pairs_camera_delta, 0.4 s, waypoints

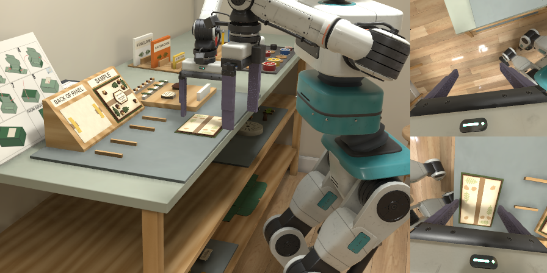R -4 -66 1793, -2 93 36, -95 -13 29, 119. L 79 -48 1299, -2 93 35, 44 -31 84, 126. Base. Camera 626, 2 -93 -36

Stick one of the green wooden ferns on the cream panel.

R: position x=-25 y=-33 z=+29 rotation rx=-0.2 ry=+11.8 rz=+4.5 grip=-40 | L: position x=+0 y=+0 z=+0 | base forward=+0 left=+0 turn_left=+0.0
